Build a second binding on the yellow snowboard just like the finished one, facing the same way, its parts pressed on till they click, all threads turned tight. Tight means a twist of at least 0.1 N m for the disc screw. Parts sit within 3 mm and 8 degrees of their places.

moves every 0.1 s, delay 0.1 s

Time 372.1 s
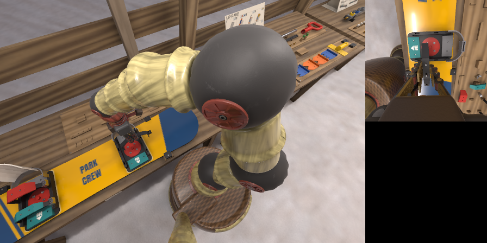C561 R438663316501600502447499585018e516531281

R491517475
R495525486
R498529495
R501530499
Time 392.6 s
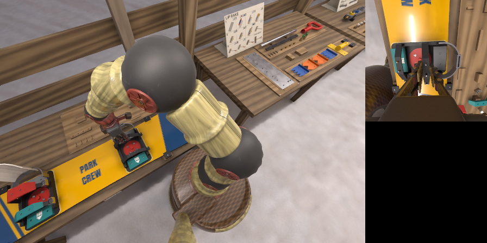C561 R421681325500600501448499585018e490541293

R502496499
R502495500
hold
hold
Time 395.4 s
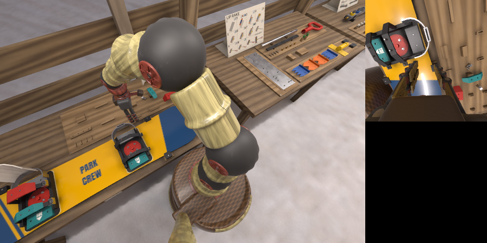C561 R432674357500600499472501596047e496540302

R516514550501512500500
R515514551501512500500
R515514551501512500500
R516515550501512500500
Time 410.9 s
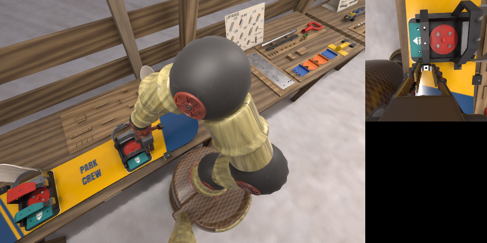C561 R452693316491599495447500585029e509538288

hold
R501506499
R501510499
R501513499
R501516499
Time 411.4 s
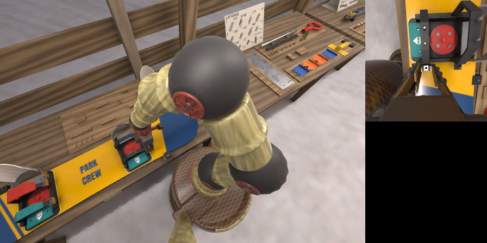C561 R451693317491599495447499585029e507538289

R501516499
hold
hold
R502504499
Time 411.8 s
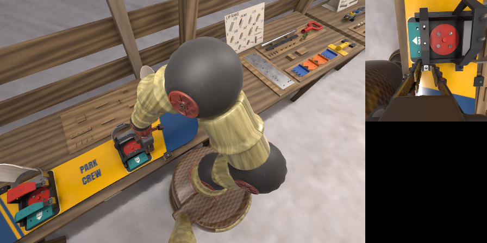C561 R451695316491599495447500585029e506539289

R502501499
R502498499
R502496499
R502495499
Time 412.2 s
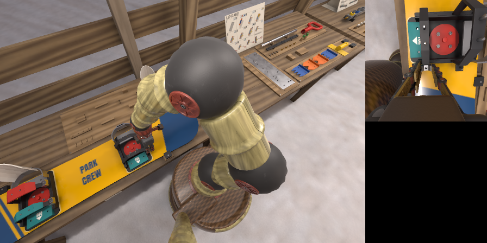C561 R452695316491599495447500585029e507539289

hold
hold
R502497500
R502498500500500500511
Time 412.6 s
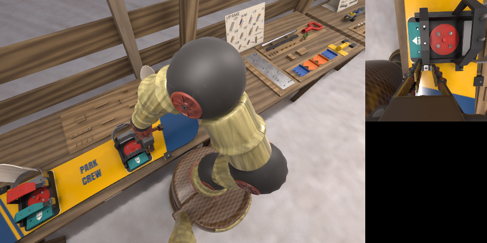C561 R452695316491599495447499585029e508539288

hold
hold
hold
hold
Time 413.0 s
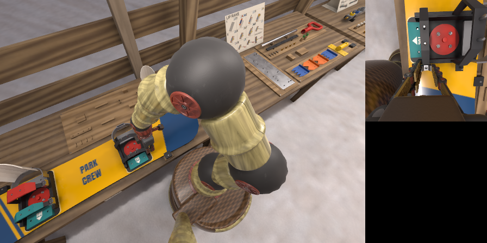C561 R452695316491599495447499585032e508539289

hold
hold
hold
R501487499
R501473499
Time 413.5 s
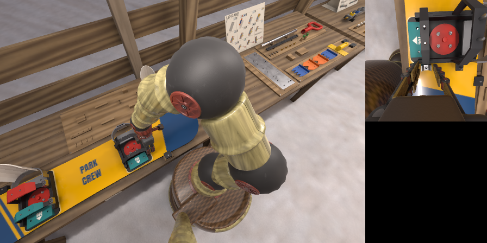C561 R452695316491599495447499585040e507539289

R501461500
R501455503500500500506
R497458516500497500500
R494467531500495499500
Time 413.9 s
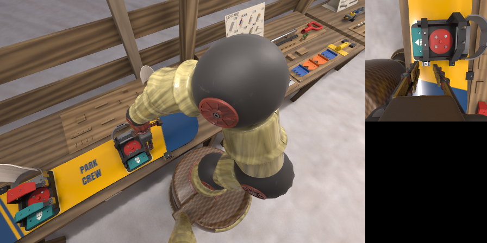C561 R452683316491599495447499585040e518534282

R490484543500493498500
R489500549501492498500
R489510551502491499500
R490513550502491499500
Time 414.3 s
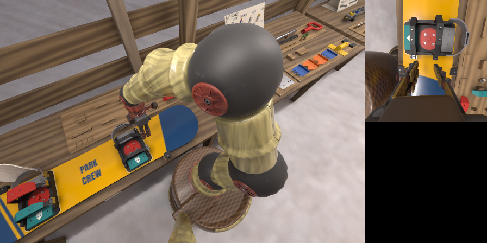C561 R448672330492600494440500580045e513534288

R491515548502491499500
R491516548502491500500
R490516549503491500500
R490516549503492499500
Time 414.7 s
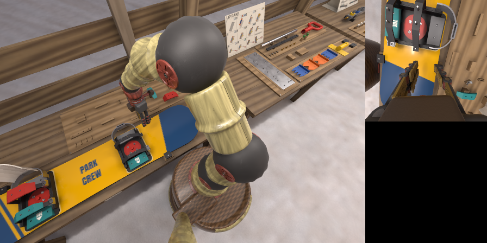C561 R443679353495600495429500570046e502540302

R490516549503492499500
R490517549502491500500
R490517549502491500500
R490516549502492499500
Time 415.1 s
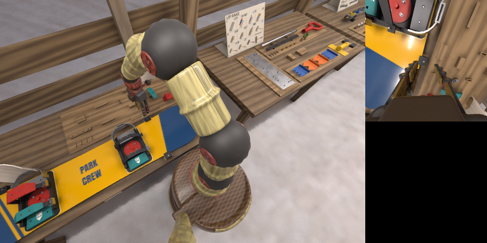C561 R438687374497600496420500560046e493548317

R490516549503492499500
R490516549503491500500
R490516548503491500500
R490515547502492500500
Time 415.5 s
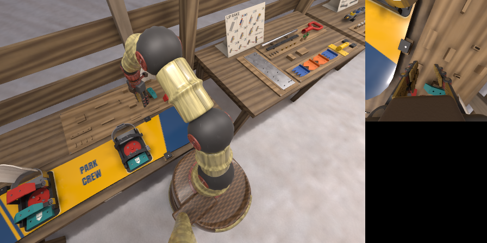C561 R433694394499600498413500550046e486559331

R492515541502493499500
R494512534502494500500
R497506519
hold
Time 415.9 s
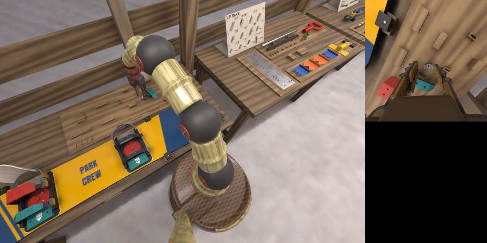C561 R430700410500600499409501541046e481571342

hold
R501498499501499500500
hold
R500501500500500500500
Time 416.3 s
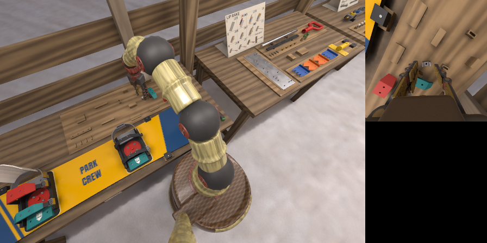C561 R429701413500600500408500539046e480572343

R501507500
R501512500
R501514500
R501512500500499500500
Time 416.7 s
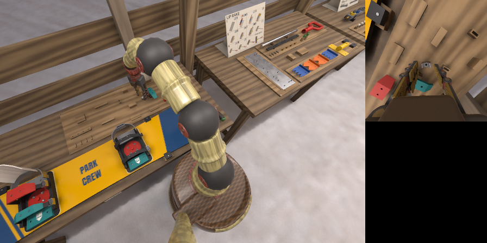C561 R429703413500600500408500539046e480574344

R501511499
R501509499
R501504499
hold
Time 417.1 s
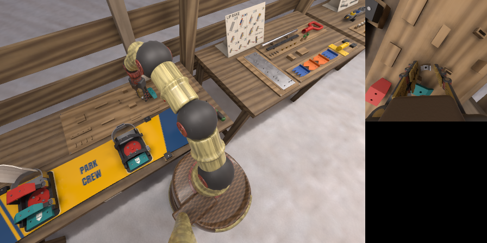C561 R429709413500600499408500538046e479577345

hold
R502499500501500500460
R502499500500500500460
R501498499500500500460
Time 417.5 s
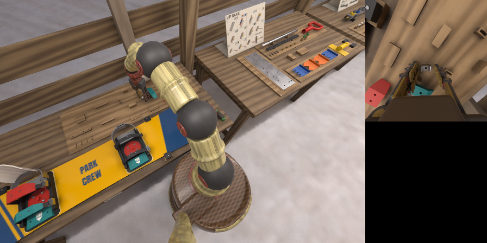C561 R429710413500600500408500538046e479577345

R501498500
R501498500500500500460
R501498499500500500465
hold
